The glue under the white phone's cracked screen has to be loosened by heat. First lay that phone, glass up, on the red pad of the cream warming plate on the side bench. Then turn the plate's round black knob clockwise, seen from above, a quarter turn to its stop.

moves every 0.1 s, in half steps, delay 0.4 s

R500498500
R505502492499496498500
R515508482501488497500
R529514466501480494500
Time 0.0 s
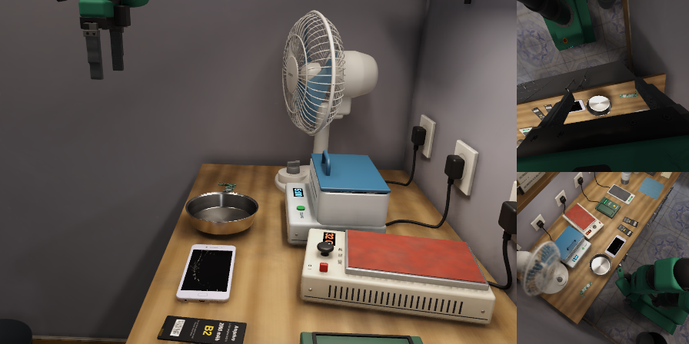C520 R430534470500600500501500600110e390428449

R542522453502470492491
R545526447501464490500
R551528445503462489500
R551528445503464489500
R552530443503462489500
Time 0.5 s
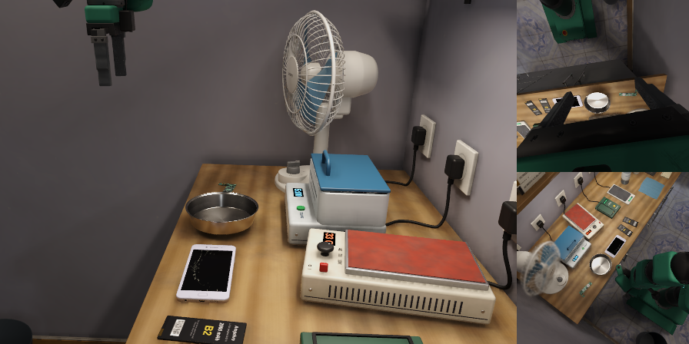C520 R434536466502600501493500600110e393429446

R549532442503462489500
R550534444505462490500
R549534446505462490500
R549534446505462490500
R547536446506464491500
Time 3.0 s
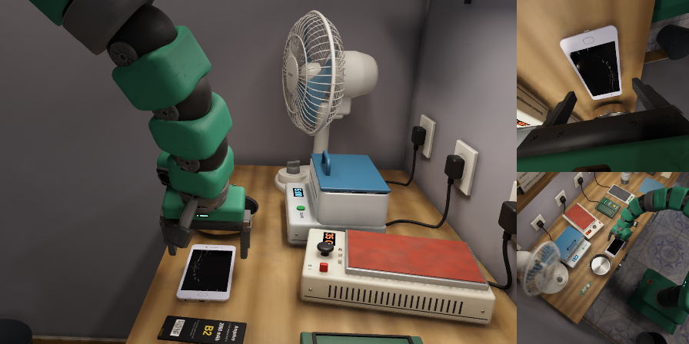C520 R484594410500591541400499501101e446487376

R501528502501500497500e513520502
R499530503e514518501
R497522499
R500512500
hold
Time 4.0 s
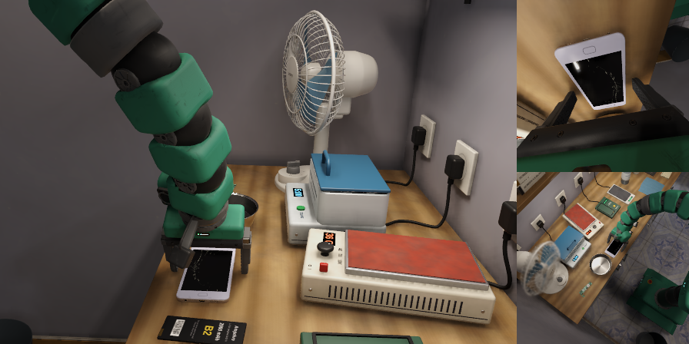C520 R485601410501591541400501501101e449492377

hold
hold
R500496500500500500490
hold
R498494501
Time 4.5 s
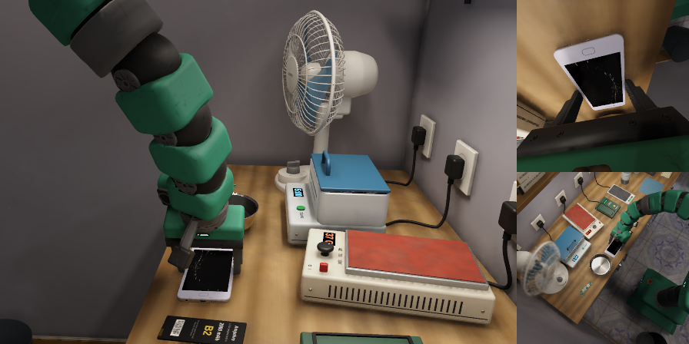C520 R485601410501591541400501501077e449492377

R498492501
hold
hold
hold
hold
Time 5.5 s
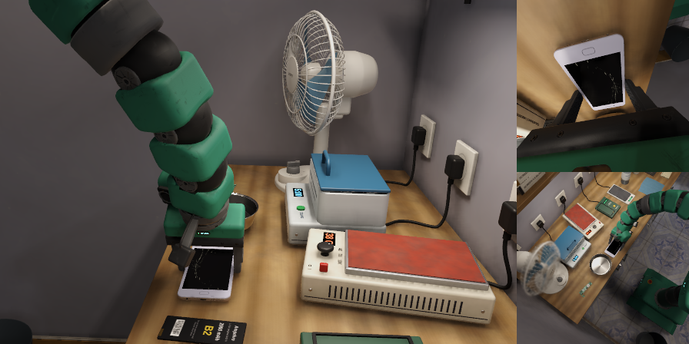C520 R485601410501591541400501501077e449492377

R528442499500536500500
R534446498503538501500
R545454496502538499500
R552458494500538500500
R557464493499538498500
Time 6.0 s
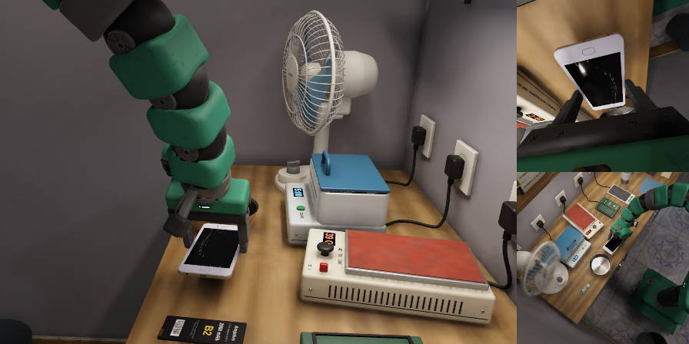C520 R488589410507592539401501516077e446483375

R560470494501538497500
R558476495501538497500
R561482496500536500500
R561486496500536500500
R561488493499538498500
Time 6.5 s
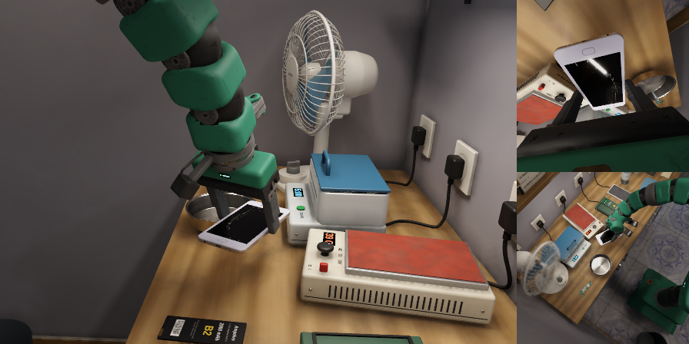C520 R502579408520592535413500550077e447475378

R560492494499538498500
R561494493499538498500
R563494492499538498500
R561496493499538498500
R560500494499538498500
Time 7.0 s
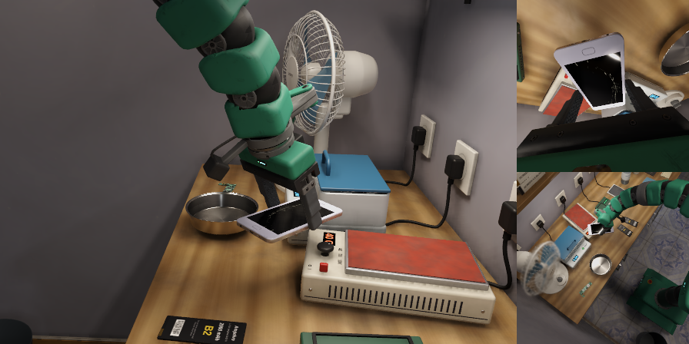C520 R519575407531592526436500577077e453474386

R560500491499538498500
R560504491499538498500
R562504490498538497500
R559506492498538497500
R558510491498538497500
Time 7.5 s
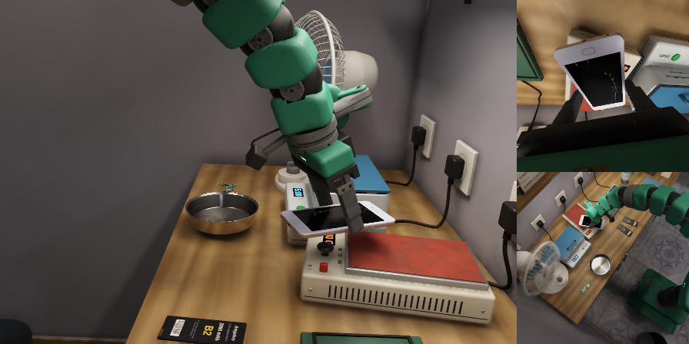C520 R534574405537592515463500593077e461479396

R559510490498538497500
R554516488498534497500
R541518491498524497500e523572514
R529516494498512497500
R515508498
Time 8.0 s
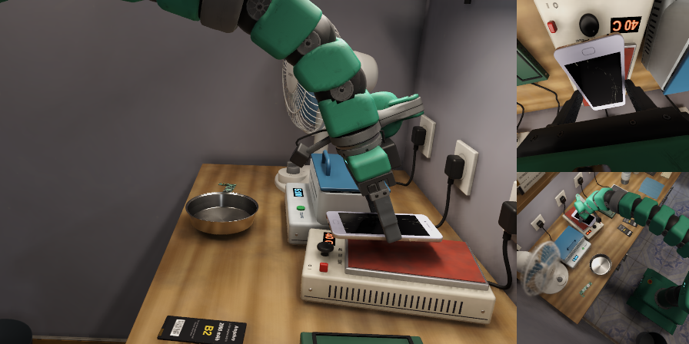C520 R552577403540592500501500600077e470491405

R503502498
R497498499500500500500
hold
R497498499
R496506498
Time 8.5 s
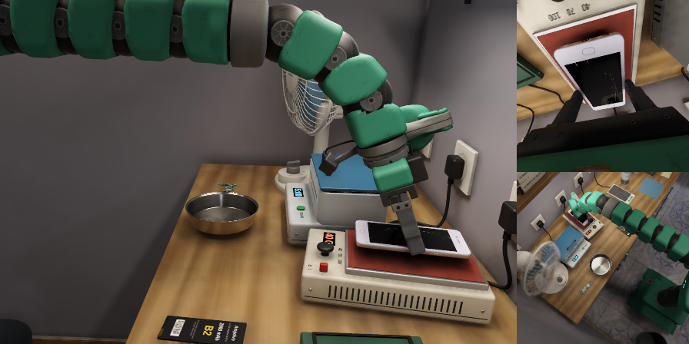C520 R561581402540591493516500599077e475509409

R494512499
R496518500
R498514501
R500508500
R497502499
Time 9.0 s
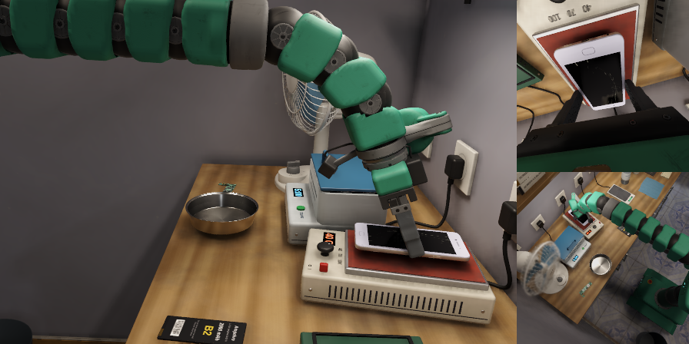C520 R561582402540591493516500599077e475509409

hold
hold
hold
R498496501
hold
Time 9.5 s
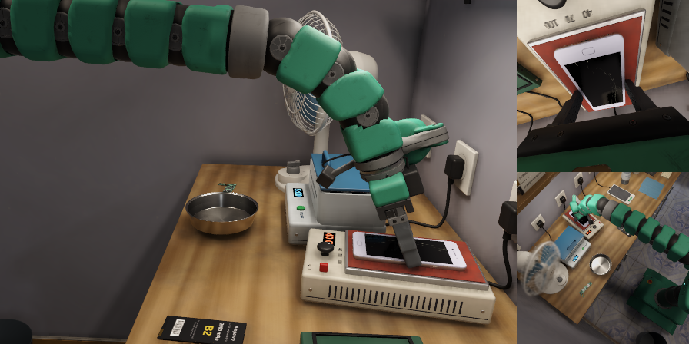C520 R561586402540591493516500599077e475511409

hold
hold
hold
hold
hold
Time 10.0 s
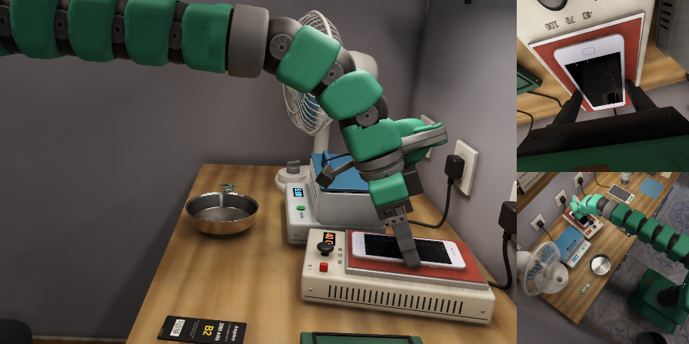C520 R561586402540591493516500599077e475511409

hold
R497496499500500500517
hold
hold
hold
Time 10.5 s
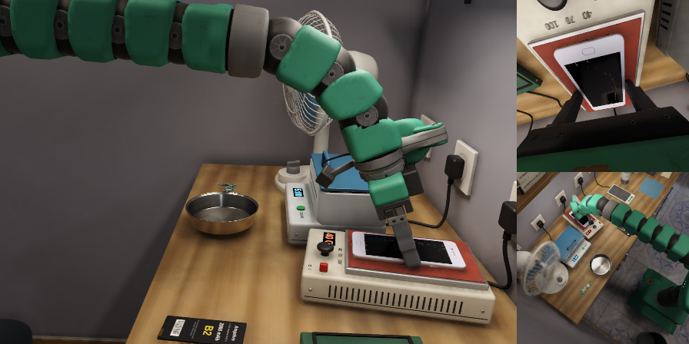C520 R561586402540591493516500599077e475511409

R498494501
R491480501
R479468501501500502500
R453464503503500517500
R433466506506500529460
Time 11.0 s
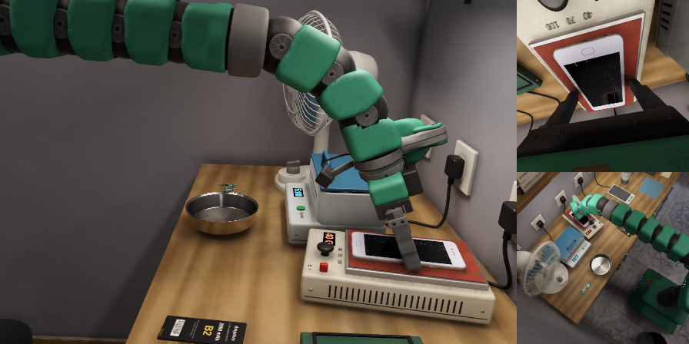C520 R560586402540591493516500599094e475510409

R417476506506502536460
R410490506505502539460
R413500507507500538486
R420506504506500534500
R438510503505500527500
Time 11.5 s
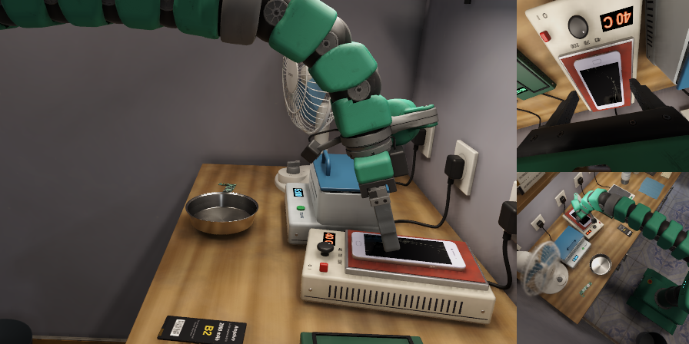C520 R550578403529596496516500599077e473499408

R460512503502500518500
R479508501
R491500501500500504500
hold
hold
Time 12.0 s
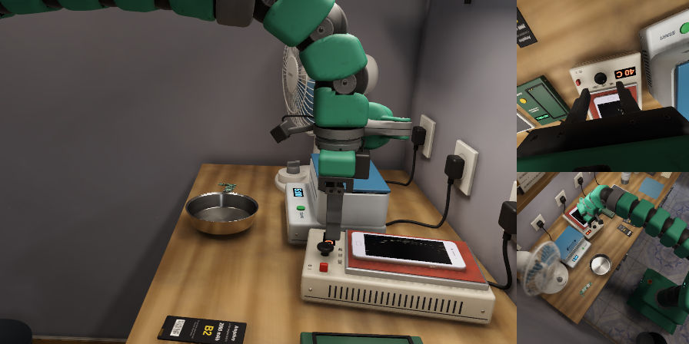C520 R531580404502600500517500599047e472493407

R498498501
hold
hold
R497498499
hold
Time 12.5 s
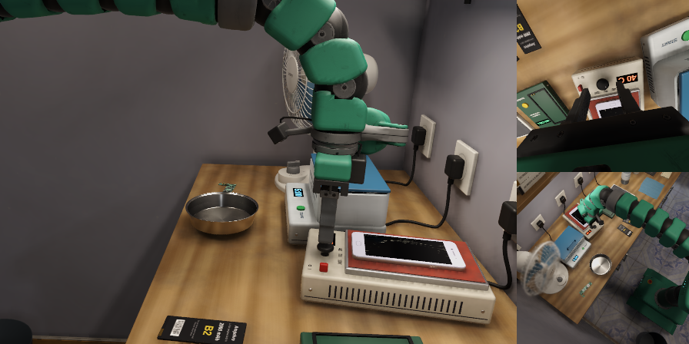C520 R529581404499600500517500599047e473495406

hold
R498498501
R498508501
R500518500501500497500
R500524500
R500522500
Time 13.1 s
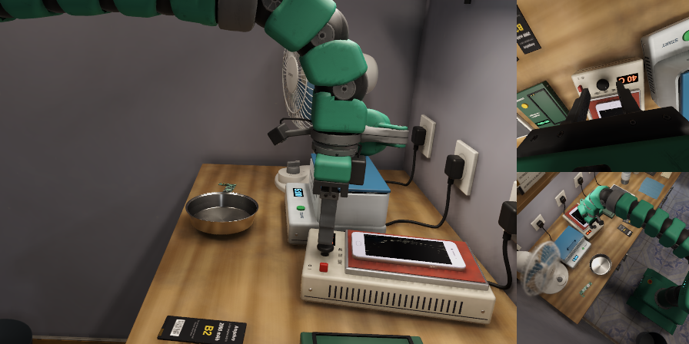C520 R529581404499600500517500599047e473495406

R498516501
R497508499
hold
hold
R500496500500500500474
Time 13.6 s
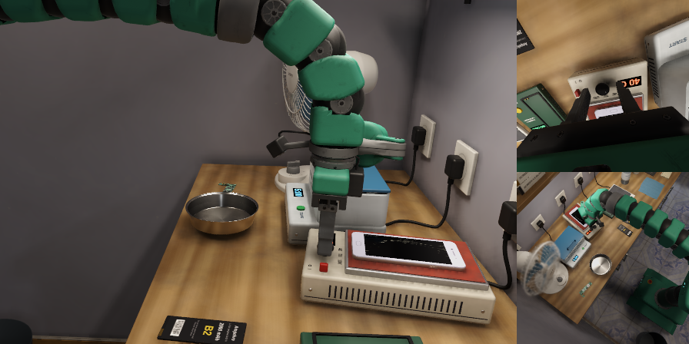C520 R529586404500600500517500599047e473498406

hold
hold
hold
hold
hold
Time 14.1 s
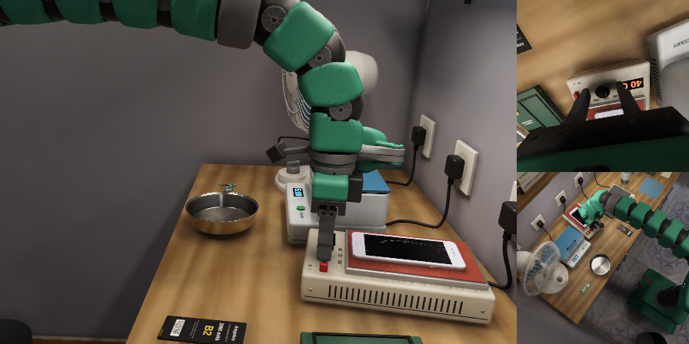C520 R529588404500600500517500599047e473499406

R498498501500512500494
R498498501500534500500
R498498501500562500500
R498498501500588500500
R498498501500602500500
R498498501499608498500
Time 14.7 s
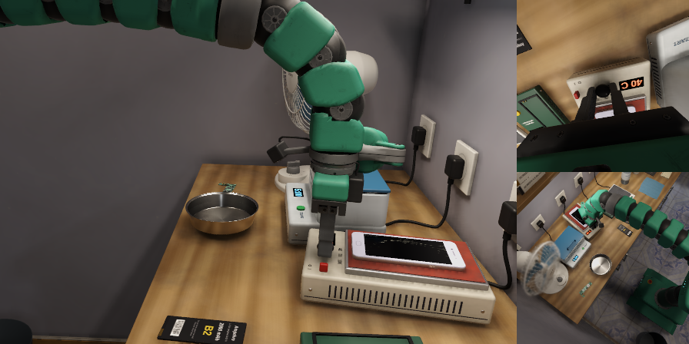C520 R529588404500600500518500598026e473499406

R498498501497606499500
R498498501498602501500
R498498501500590500500
R498498501500574500500
R498498501500554500500
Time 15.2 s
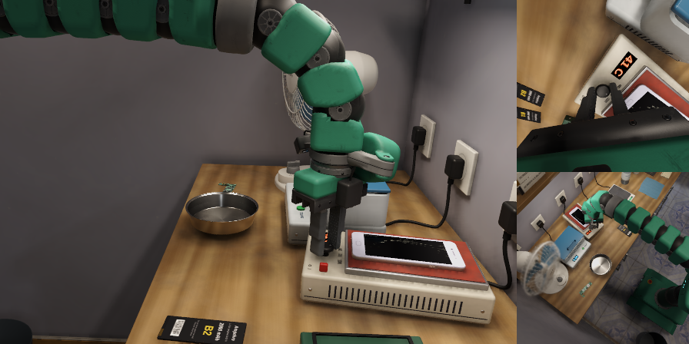C520 R529588404500600501584499555026e472503410

R498498501500536500500
R498498501500522500500
R499498498
hold
hold
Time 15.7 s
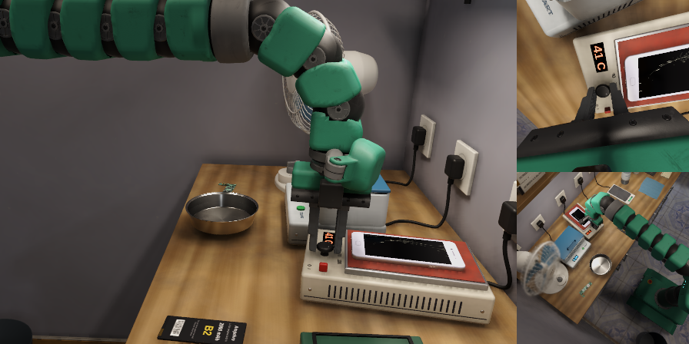C520 R529588404500600501599500483026e471509413

R499498498499502498510
hold
hold
hold
R496484500
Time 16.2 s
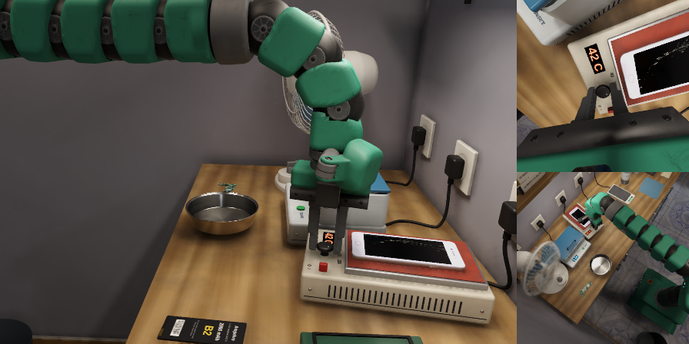C520 R529588405500600501597500474025e471510413

R493468500
R484444500500500500534e486462508
R475420501e478442514
R462410500
R452410499
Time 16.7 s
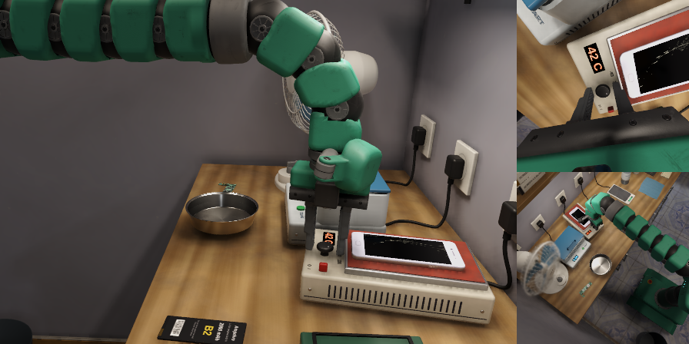C520 R529588404501600500596500473035e470509413

R451430500
R458448500
R474470500
hold
hold
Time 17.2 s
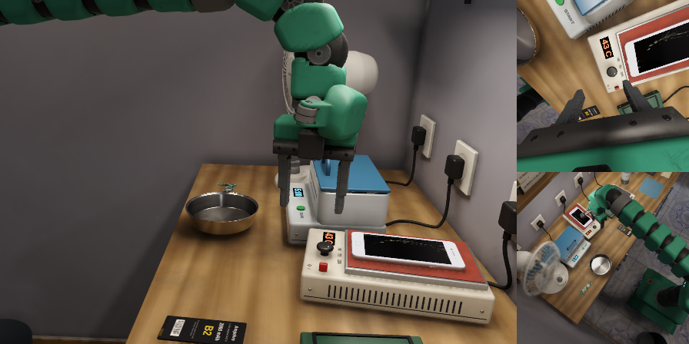C520 R523570404501600501596499473069e462492415

R499498498
hold
hold
hold
hold
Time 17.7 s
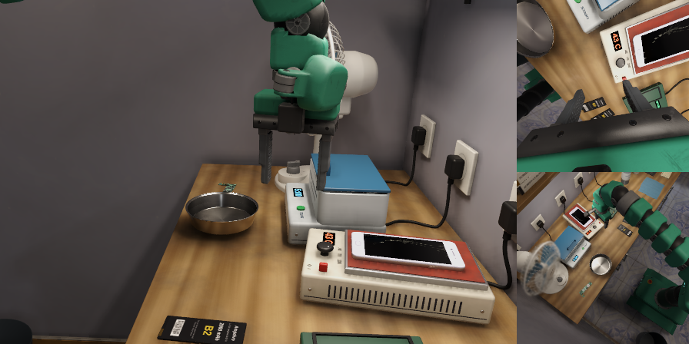C520 R516562404501600500596499473069e457485416

hold
hold
hold
hold
hold
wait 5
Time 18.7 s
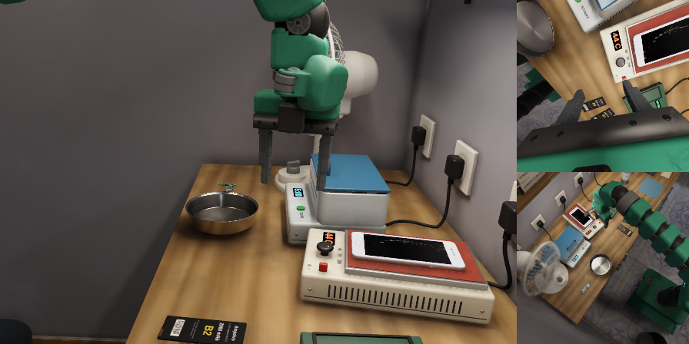C520 R515562404500600500596500473069e457485416

hold
hold
hold
hold
hold
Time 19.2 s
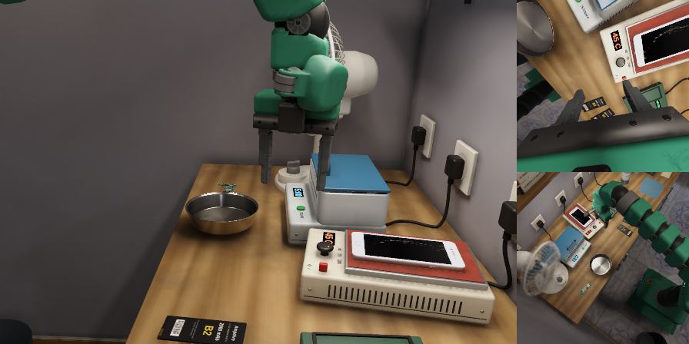C520 R515562404500600500596500473069e457485416

done
